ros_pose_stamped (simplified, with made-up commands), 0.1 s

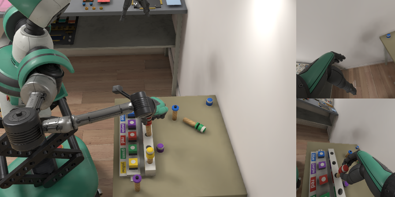R 377 -447 124, -5 18 -98, 87 49 5, 20, tips 15 28 125, 23 64 125, 5 61 126, -10 43 56, -22 42 51. L 513 -16 287, 0 0 -100, -100 0 0, 96, tips 15 12 123, 21 -106 124, 4 -106 125, -13 -107 122, -28 -104 102. Base. Camera 27 -1178 960, 32 67 -67, 91 -42 1
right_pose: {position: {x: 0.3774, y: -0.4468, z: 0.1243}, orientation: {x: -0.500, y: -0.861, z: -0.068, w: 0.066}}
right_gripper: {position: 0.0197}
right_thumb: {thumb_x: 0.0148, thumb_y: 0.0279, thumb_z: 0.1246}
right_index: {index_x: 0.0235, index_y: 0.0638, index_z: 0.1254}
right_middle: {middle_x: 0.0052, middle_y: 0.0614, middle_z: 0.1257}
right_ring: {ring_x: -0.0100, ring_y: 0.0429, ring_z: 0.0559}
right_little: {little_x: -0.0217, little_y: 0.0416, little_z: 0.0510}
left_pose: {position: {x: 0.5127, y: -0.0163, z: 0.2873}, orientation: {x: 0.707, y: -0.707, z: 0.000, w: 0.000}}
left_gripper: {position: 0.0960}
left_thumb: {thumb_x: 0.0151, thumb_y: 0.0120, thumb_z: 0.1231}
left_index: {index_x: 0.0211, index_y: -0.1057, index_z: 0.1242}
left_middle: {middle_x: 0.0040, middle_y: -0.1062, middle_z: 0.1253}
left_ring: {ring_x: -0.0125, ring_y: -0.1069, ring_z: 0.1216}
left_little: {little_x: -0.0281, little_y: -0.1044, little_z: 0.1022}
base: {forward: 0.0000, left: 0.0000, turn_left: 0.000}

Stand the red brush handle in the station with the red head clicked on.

right_pose: {position: {x: 0.3786, y: -0.4476, z: 0.1261}, orientation: {x: -0.498, y: -0.857, z: -0.092, w: 0.095}}
right_gripper: {position: 0.0045}
right_thumb: {thumb_x: 0.0165, thumb_y: 0.0513, thumb_z: 0.1172}
right_index: {index_x: 0.0218, index_y: 0.0525, index_z: 0.1220}
right_middle: {middle_x: 0.0052, middle_y: 0.0493, middle_z: 0.1205}
right_ring: {ring_x: -0.0101, ring_y: 0.0431, ring_z: 0.0558}
right_little: {little_x: -0.0211, little_y: 0.0408, little_z: 0.0517}
left_pose: {position: {x: 0.5130, y: -0.0164, z: 0.2871}, orientation: {x: 0.707, y: -0.707, z: 0.000, w: 0.000}}
base: {forward: 0.0001, left: 0.0000, turn_left: 0.000}
